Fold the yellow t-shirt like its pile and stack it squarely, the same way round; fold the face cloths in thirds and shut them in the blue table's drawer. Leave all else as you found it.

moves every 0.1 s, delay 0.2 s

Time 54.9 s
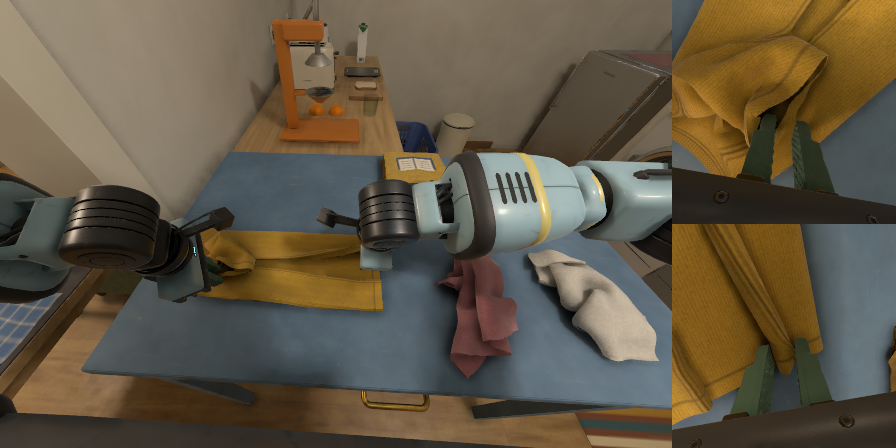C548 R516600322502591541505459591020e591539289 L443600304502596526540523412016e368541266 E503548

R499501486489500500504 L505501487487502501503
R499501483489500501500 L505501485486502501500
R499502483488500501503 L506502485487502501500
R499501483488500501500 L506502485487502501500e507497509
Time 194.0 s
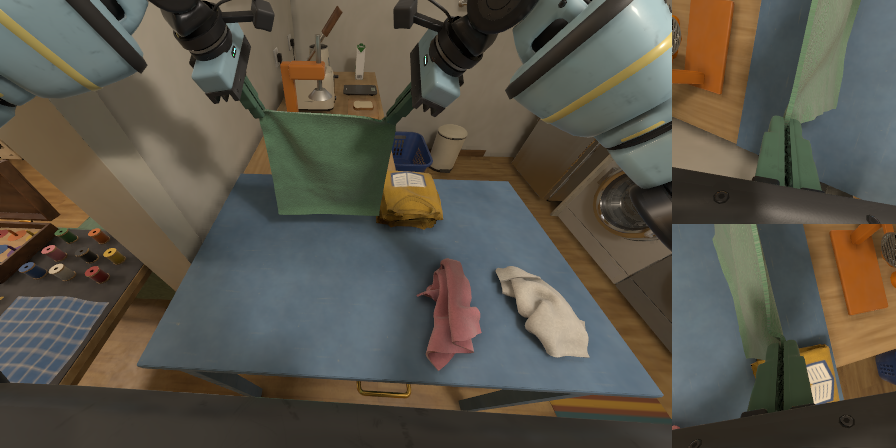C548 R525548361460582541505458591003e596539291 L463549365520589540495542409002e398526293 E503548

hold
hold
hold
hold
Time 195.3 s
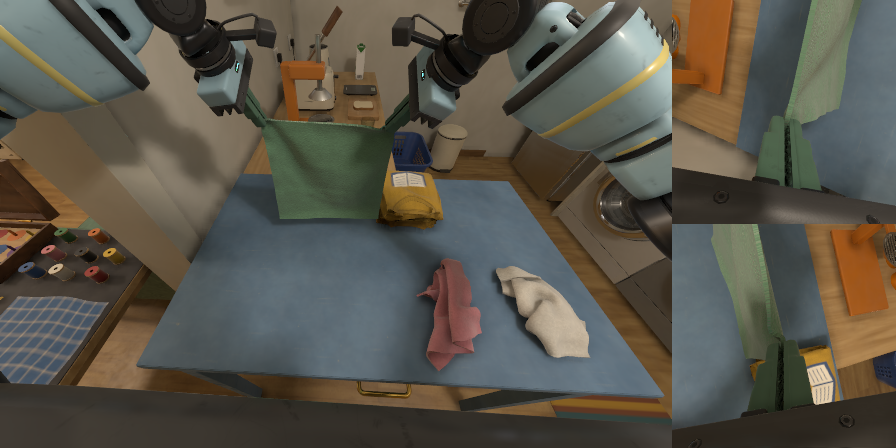C548 R525554361460581542505455589003e598542290 L463554364520588543495545411002e396527293 E503548

R499517489502500500500 L499518489503500500500
R499515487503500500500e512507493 L499515487503500500500
R499515486 L499515486502500500500
R500513485501500500500 L499513485
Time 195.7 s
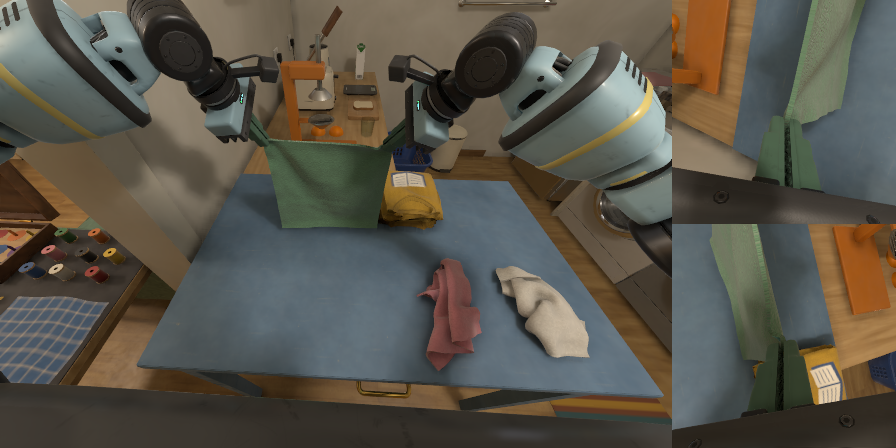C548 R524562357460579546505451587003e602548288 L463563361520586547495549413002e391532291 E503548

R499511484 L499511485
R499511484 L499511484
R499511484 L499512484
R499510484 L499511484
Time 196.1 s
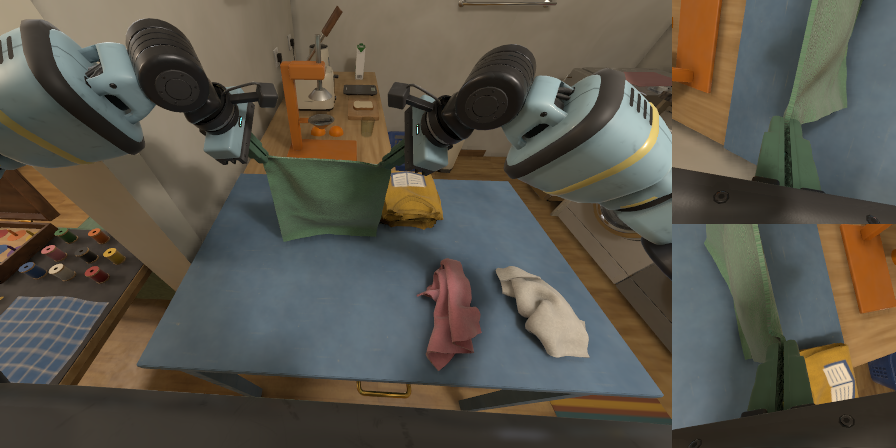C548 R524568351460578548505450586003e607551285 L462568354520585548495550414002e387535288 E503548

R499511484 L499511484
R499511484 L499511484
R499511483 L499512483
R499513483499500499500 L499513483499500500500
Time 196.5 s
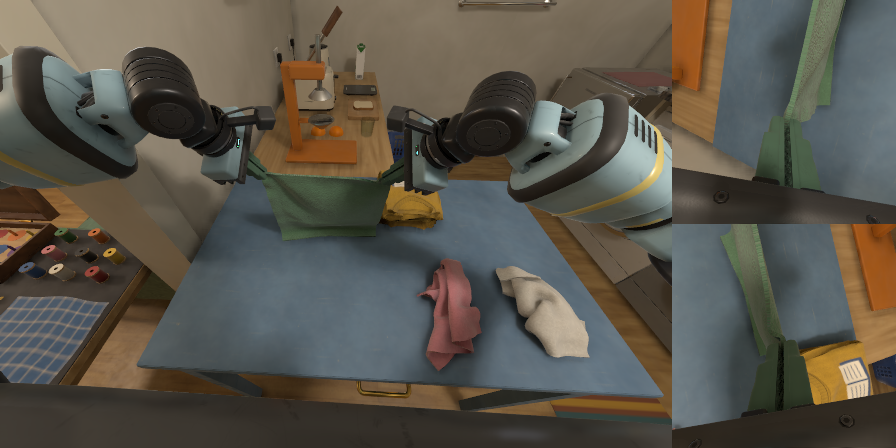C548 R524572343460578547505450587003e610554282 L462573347520585548495550414002e383537285 E503548

R499515482 L499516483498500500500e493503494
R499517482498500500500 L499517482498500500500
R499518482 L499517482498500500500
R499517482498500500500 L499518482
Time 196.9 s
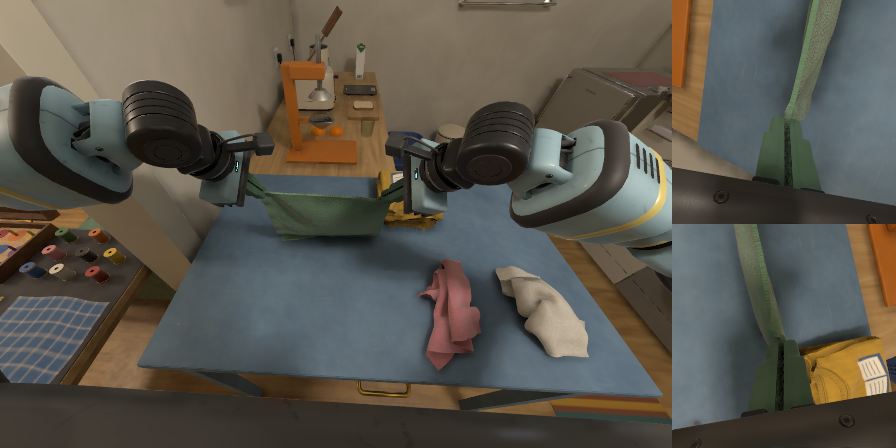C548 R523579336461579547505451587003e613557280 L462580339520586547495549413002e380539283 E503548

R499516483498500500500 L499517483498500500500
R499517482498500500500 L499517482
R498517482498500500500 L499516482498500500500
R498517482 L499517482498500500500
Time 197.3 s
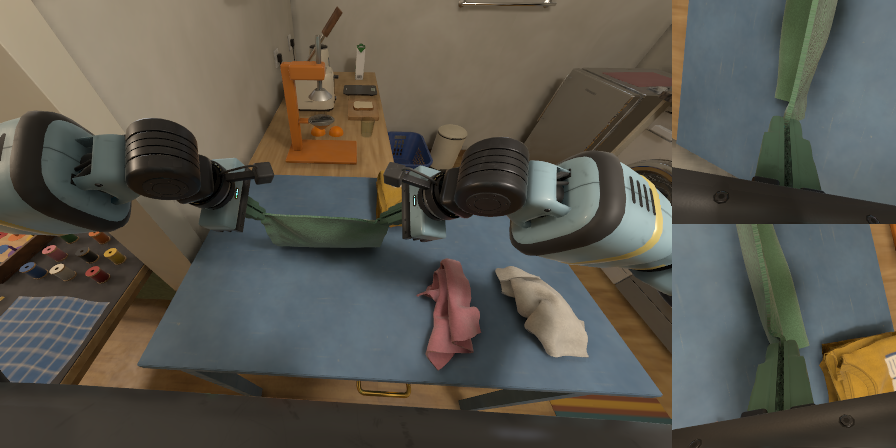C548 R523586328460581544505454589003e615561277 L461588331520587544495546411002e378543281 E503548

R499517482498500500500 L499517483498500500500
R499517482497500500500 L499517482497500501500
R499516482496500500500 L499517482496500501500
R499517482495500501500 L499517482495500500500
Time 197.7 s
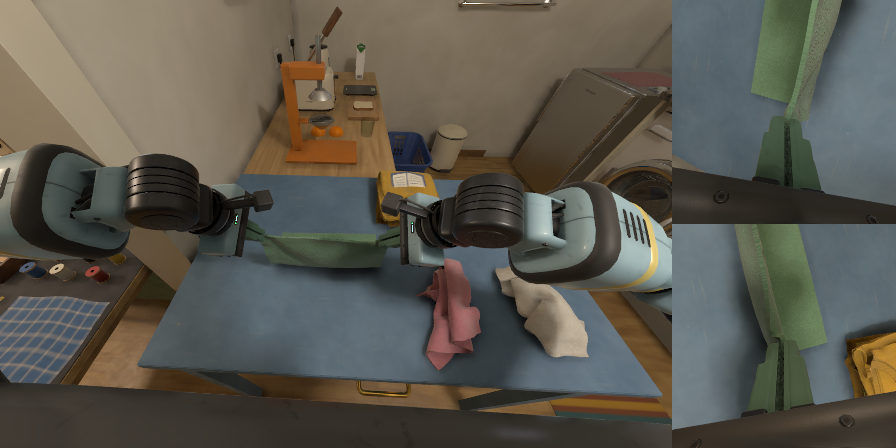C548 R522593321460582542505456590003e617565274 L461594324520588542495544410002e376546279 E503548

R499517482495500501500e504505495 L499517483495500500500
R499517482495500500500 L499517483495500500500e498503498
R499517482495500500500 L499517482495500500500
R499517482495500500500 L499516482496500501500
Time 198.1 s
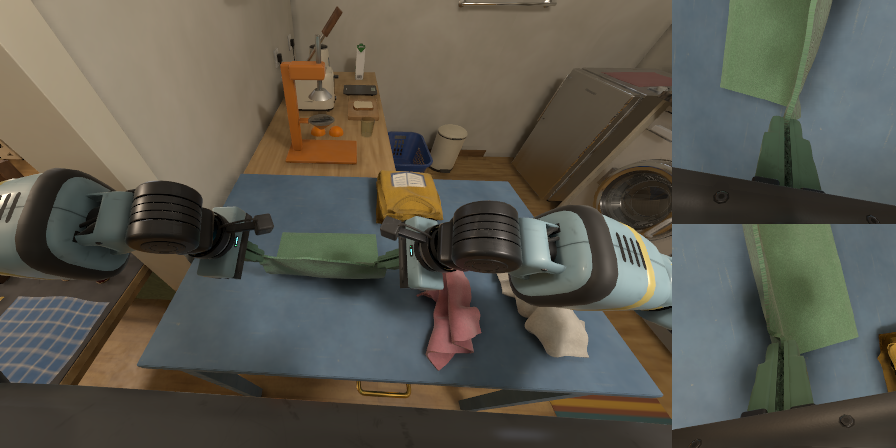C548 R522601312460584536505463593003e618568272 L460602315519591535495537407002e375549277 E503548

R499516482496500500500 L499517482495500501500
R499517482496500500500 L499517482495500500500
R499517482495500500500 L499517482495500500500
R499516483494500500500 L499516483495500500500
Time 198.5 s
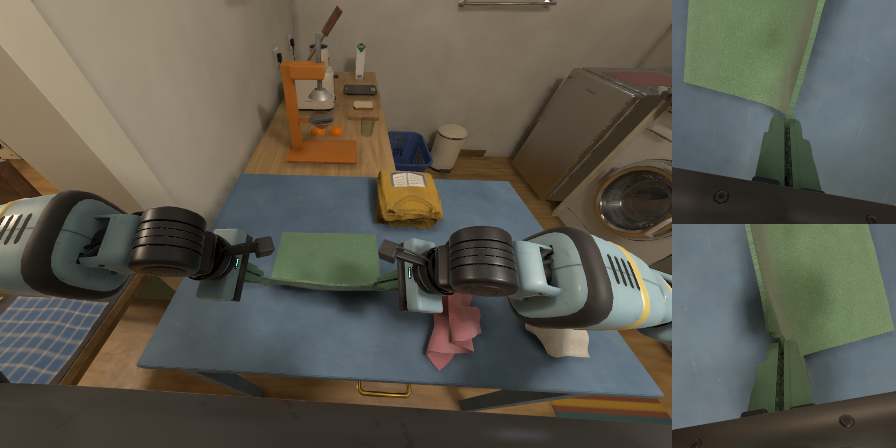C548 R521608304460586530505469595003e619571270 L460609307519594529495530405002e374551276 E503548

R499516483494499501500 L498516483494500500500
R499515483494499501500 L498516483494500500500
R499515483494500500500 L499515483494500501500
R499515483494500500500 L500514484494500501500
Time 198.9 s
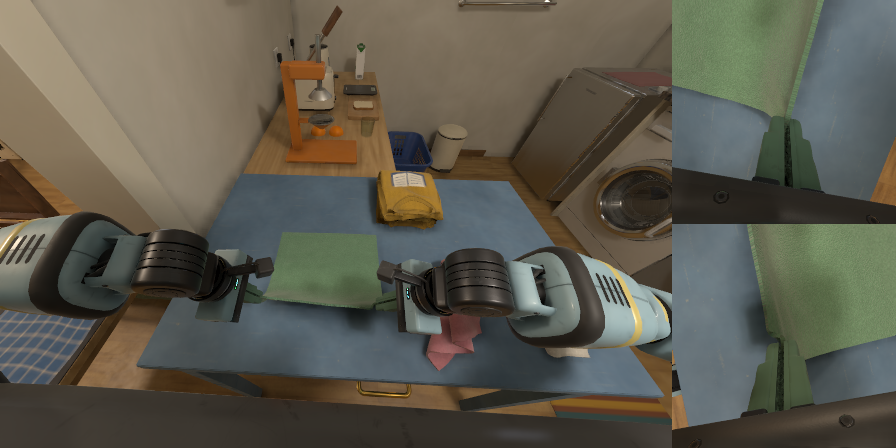C548 R521616296459588523505477597003e619575267 L459617299519596521495523403002e373554275 E503548

R499515483493500501500 L500515483493500500500
R499513483493500501500 L499513483493500500500
R499511483493500500500 L498511483493500500500
R499510483493500500500 L499510483493500500500e500501499
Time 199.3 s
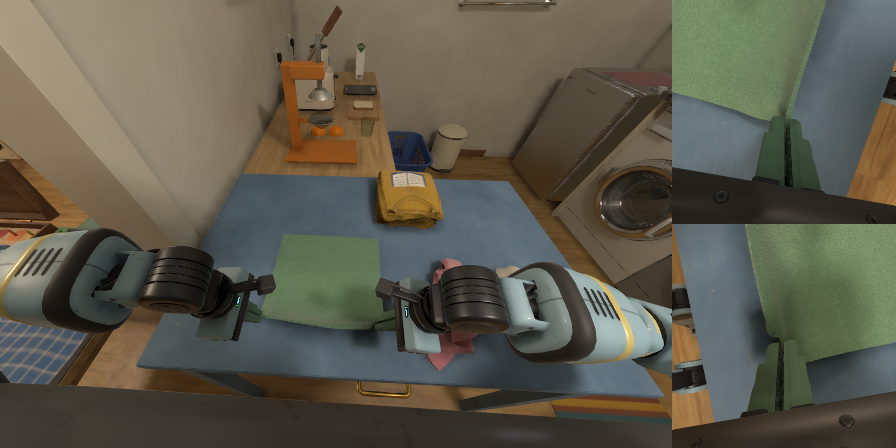C548 R521622289458590514505487599003e619578265 L459623292518598512495513401002e373558274 E503548

R499509484493500500500 L499509484493500501500
R500506490 L500506491
hold
hold
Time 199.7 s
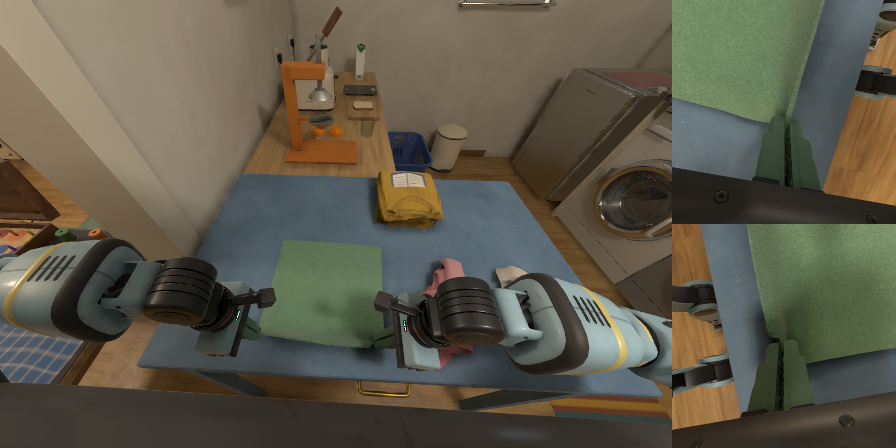C548 R520627282458591506505496600003e619581263 L459627285517598503495504400002e373559274 E503548

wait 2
R502493503495500500500 L501493503495500500500
R503486506491500501500 L503487507491500500500
R502487509492500501500 L503487510492500500500
R501491510494500500500 L502490511494500500500
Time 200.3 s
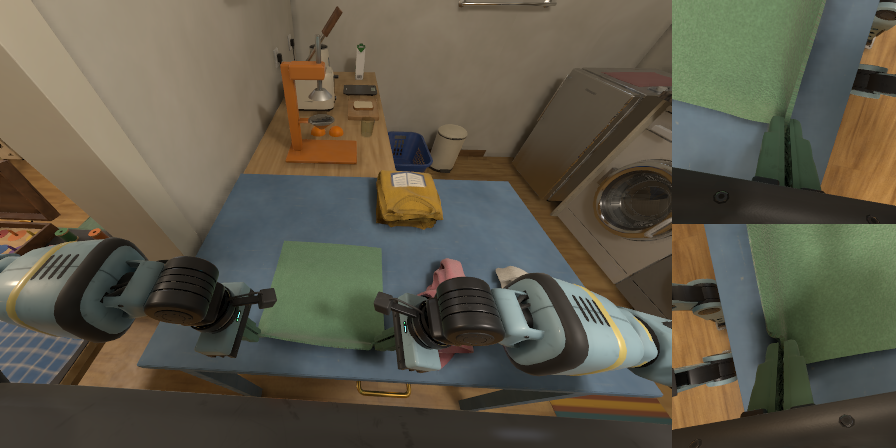C548 R521626282458591503505499600003e619580263 L459627285517598500495501400002e374559274 E503548

R500492510494500500500 L501491511494500500500
R500492510494500501500 L500492511494500500500
R501493512495500501500 L501494514495500501500
R501495514495500500500e497493508 L501495516495500501500
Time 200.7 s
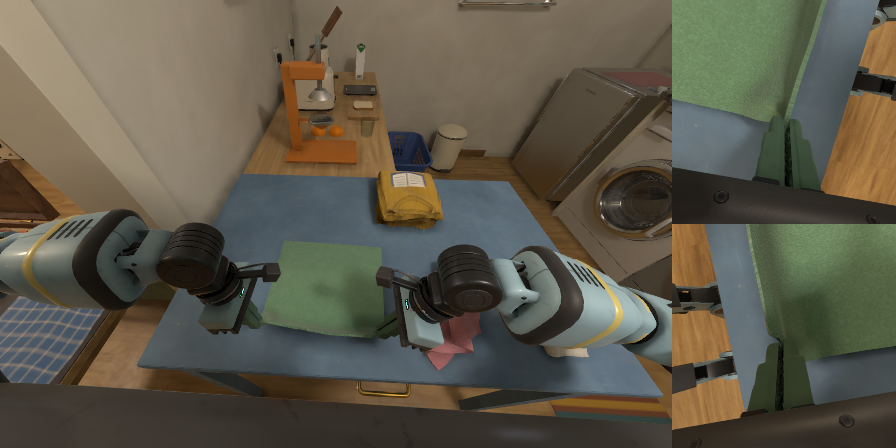C548 R521621286458590493505510599003e618577266 L460622290517598489495490401002e376556277 E503548

R501496515495500500500 L501496516495500500500
R501496515495500500500 L501496517495500500500
R501497515495500501500 L501497518495500500500
R501499516495500501500 L501499518495500500500
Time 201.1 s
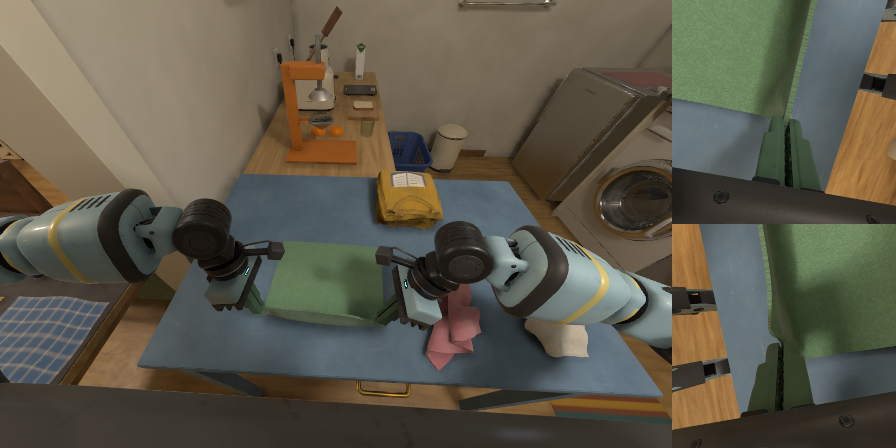C548 R522618292457589486505518598003e617575270 L460619297516597481495482402002e379555281 E503548

R501501516495501500500 L501501518495500500500
R501501516495500500500 L501501518495500501500
R501502515495500500500 L501502517495500501500e512499510
R501504515495500500500 L501503517495500500500e512499510
